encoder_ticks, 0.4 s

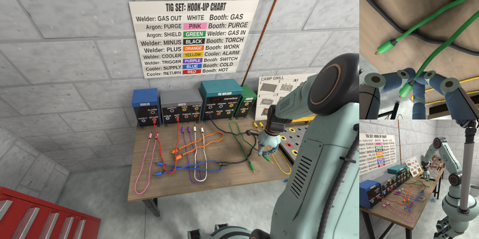R joints 34 28 109 -6 42 35, 341 -281 69, -15 -8 -99, 45 -89 0, 1, tips 0 -15 146, 2 2 145, -7 4 143. Torso joints 283. Base. Head -8 46. Camera 52 199 685, 69 -10 -72, -14 -99 0
2430,2363,3287,1974,2529,2443,1,0,-15,146,2,2,145,-7,4,143,283,0,0,2048,1958,2572

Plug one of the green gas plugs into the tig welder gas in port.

2422,2330,3273,1947,2514,2127,24,0,9,131,-27,-16,117,17,-10,123,283,0,0,2048,1959,2572
